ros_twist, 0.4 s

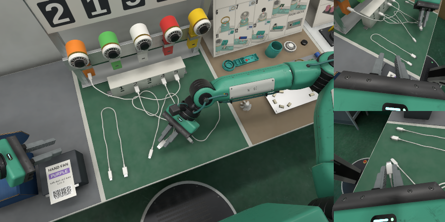R 409 17 74, -33 69 -64, 90 43 0, 15. L 472 324 180, 25 -72 -65, -94 -34 1, 27. Base. Camera 253 84 766, 34 -15 -93, -34 -94 3

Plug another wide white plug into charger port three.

right_twist: {linear: {x: 0.065, y: -0.011, z: 0.008}, angular: {x: -0.01, y: 0.01, z: -0.71}}
right_gripper: {position: 0.000}
left_twist: {linear: {x: 0.000, y: 0.000, z: 0.000}, angular: {x: 0.00, y: 0.00, z: 0.00}}
left_gripper: {position: 0.027}
cmd_vel: {linear: {x: 0.000, y: 0.000}, angular: {z: 0.000}}
